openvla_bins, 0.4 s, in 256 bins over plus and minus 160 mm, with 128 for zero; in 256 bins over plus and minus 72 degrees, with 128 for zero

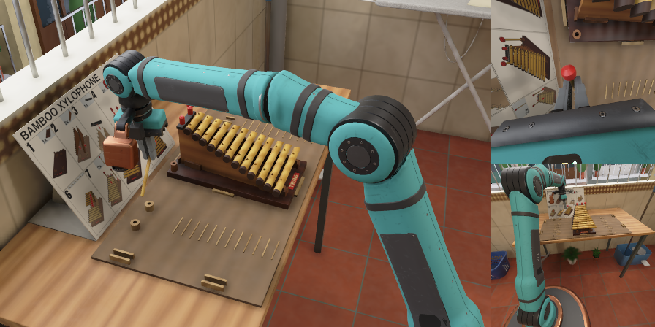R -234 -24 1253, 8 75 65, 98 6 -20, 7. Camera 1646, 0 -80 -60

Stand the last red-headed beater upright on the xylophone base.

138 105 131 157 136 125 1
